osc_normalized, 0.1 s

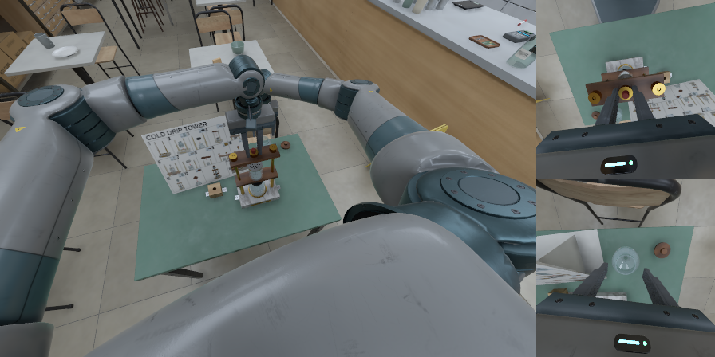R 710 -302 161, 0 0 -100, -35 -94 0, 82. L 502 -167 317, 0 0 -100, 18 98 0, 31. Base. Camera 118 -33 803, 46 -23 -86, -44 -90 0

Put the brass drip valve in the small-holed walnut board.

[0.000, -0.001, -0.016, 0.000, 0.000, 0.000, -0.28, -0.001, -0.002, 0.002, 0.000, 0.000, 0.000, 0.74, 0.000, 0.000, 0.000]
